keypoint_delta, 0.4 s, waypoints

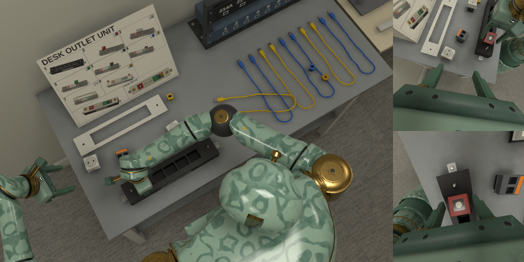R -192 1365 300, -3 100 -1, -51 0 86, 64. L -416 1265 292, 47 82 34, 58 1 -82, 69. Base. Camera 1430, -1 94 33, 100 1 0

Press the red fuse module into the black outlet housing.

R500500500498500505503500496 L500500501500500498501500499 B500500500
